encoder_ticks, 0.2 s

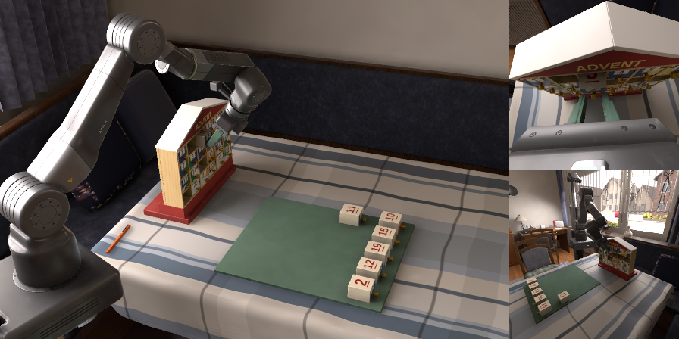R joints 1 55 56 33 84 -120, 646 51 216, -20 55 -81, 94 34 0, 29. Torso joints 499. Base. Camera -463 -1225 1134, 60 61 -52, 69 -72 -5
2065,2678,2685,2423,3005,688,29,499,0,0,2048

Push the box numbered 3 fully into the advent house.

2064,2677,2686,2423,3006,689,25,499,0,0,2048
